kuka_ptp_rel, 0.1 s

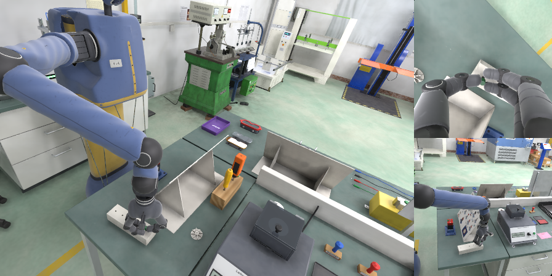R joints 104 45 -125 80 -68 14 -92, 863 -474 61, -1 1 -100, -80 -60 0, 3, tips 0 -14 158, 15 9 159, -15 13 160. Torso joints 705. Base. Camera 1223 -786 826, -40 72 -57, 80 57 15

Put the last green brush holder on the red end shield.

PTP_REL {A1 1.17, A2 1.25, A3 -0.12, A4 1.78, A5 -0.50, A6 -0.29, A7 -1.25}
GRIP(0.0)
